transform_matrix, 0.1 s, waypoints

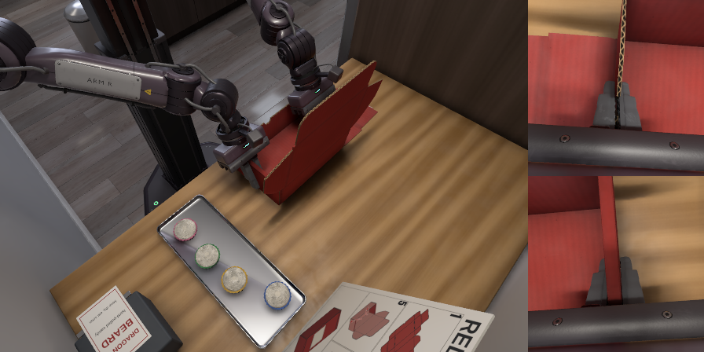R 428 -31 821, 44 -1 -90, 1 -100 1, 9. L 433 193 822, 50 0 -87, 0 -100 0, 2. Base. Camera 743 -279 1448, -42 36 -84, 69 72 -4
right matrix: 0.897 0.010 0.441 0.428 0.015 -1.000 -0.008 -0.031 0.441 0.014 -0.897 0.821; gripper: 0.009
left matrix: 0.868 -0.002 0.496 0.433 -0.003 -1.000 0.000 0.193 0.496 -0.001 -0.868 0.822; gripper: 0.002
base: 0.000 0.000 0.000

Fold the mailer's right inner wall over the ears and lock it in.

right matrix: 0.898 0.011 0.441 0.428 0.016 -1.000 -0.008 -0.032 0.441 0.014 -0.898 0.821; gripper: 0.008
left matrix: 0.869 0.002 0.495 0.433 0.001 -1.000 0.002 0.192 0.495 -0.002 -0.869 0.822; gripper: 0.042
